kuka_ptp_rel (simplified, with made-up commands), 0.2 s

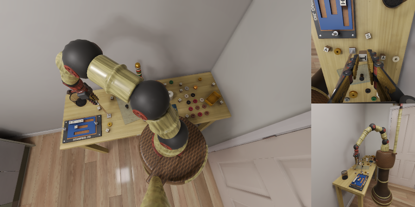R joints -8 26 42 73 -4 41 140, 635 74 196, -4 -5 -100, 78 -63 1, 21. Torso joints 544. Camera 19 144 1067, 26 -34 -90, -79 -62 1

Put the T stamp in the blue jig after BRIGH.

PTP_REL {A1 -3.69, A2 4.38, A3 -1.37, A4 -3.94, A5 0.22, A6 1.22, A7 4.20}
GRIP(13.6)
